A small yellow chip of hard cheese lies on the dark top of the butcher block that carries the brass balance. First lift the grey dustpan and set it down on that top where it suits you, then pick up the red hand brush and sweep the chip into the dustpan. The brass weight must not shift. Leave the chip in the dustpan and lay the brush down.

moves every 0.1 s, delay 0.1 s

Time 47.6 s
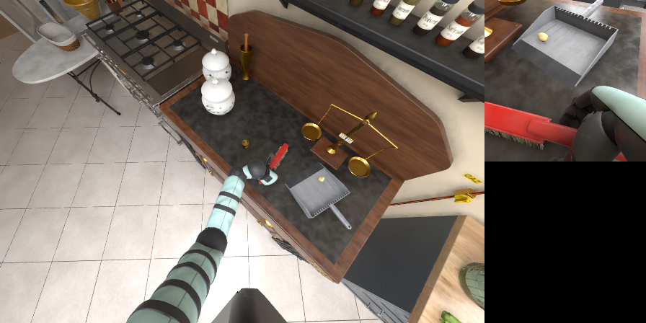C569 R533697313498580560568545442053t515513624i524581625m505581625r486582622l465582610e474637233

R526474485501499499500
R531474479501498500500
R535472478502497500500
R533475477502497499500
R529478481502498499500
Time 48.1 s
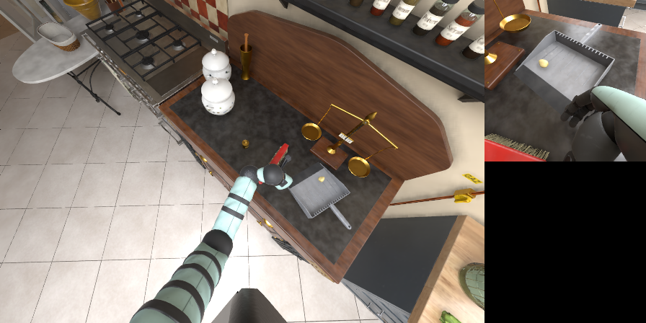C569 R547684305497578562570546445062t515508624i524585625m505586625r486586621l464585610e479637231

R520484487
R513490492
R505496497500500500500
hold
hold
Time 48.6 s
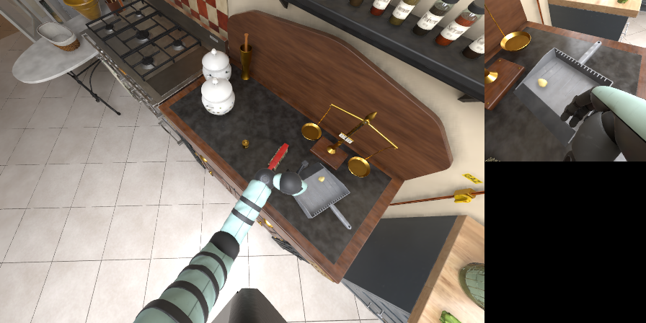C569 R557676298496577564571547448062t515508624i524585625m505586625r486586621l464585610e483636230

hold
hold
hold
hold
hold
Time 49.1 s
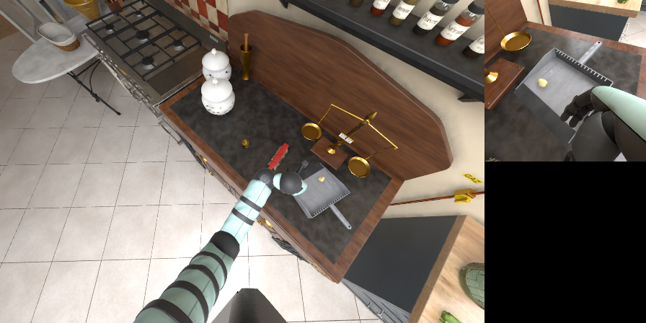C569 R557676298496577564571547448062t515508624i524585625m505586625r486586621l464585610e483636230

hold
hold
hold
hold
hold
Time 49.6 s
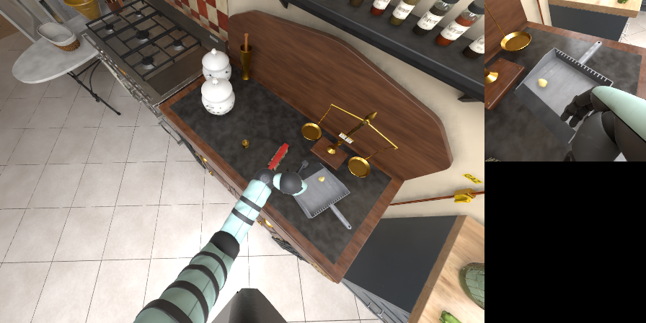C569 R557676298496577564571547448062t515508624i524585625m505586625r486586621l464585610e483636230

done
